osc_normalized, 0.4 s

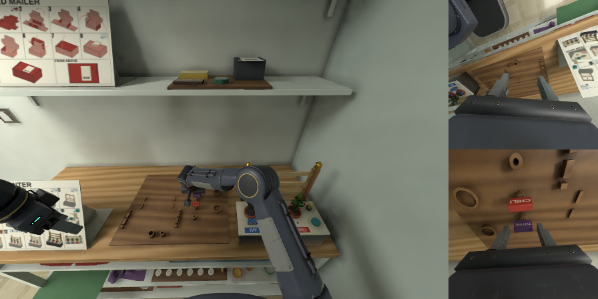R 565 142 68, 33 0 -94, 0 100 0, 58. L 273 419 323, 23 -11 -97, 42 91 0, 63. Base. Camera 60 1 720, 81 -1 -59, -1 -100 0

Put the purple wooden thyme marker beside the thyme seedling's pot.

[0.019, 0.000, -0.050, 0.000, 0.000, 0.000, -0.05, 0.000, 0.000, 0.000, 0.000, 0.000, 0.000, -0.14, 0.000, 0.000, 0.000]
